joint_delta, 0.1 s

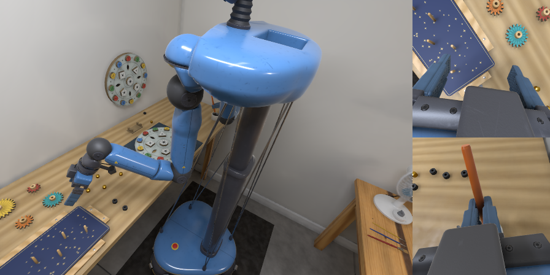R joints 88 9 85 59 -98 -90, 285 -596 105, 84 14 -52, 16 -99 0, 11. L joints 44 -7 133 -1 -94 1, 356 487 187, 36 38 -85, 72 -70 0, 94. Torso joints 774. Base. Camera -219 734 880, 29 -74 -61, -87 -46 15

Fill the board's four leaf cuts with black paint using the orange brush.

R497496548506475537490 B500500500
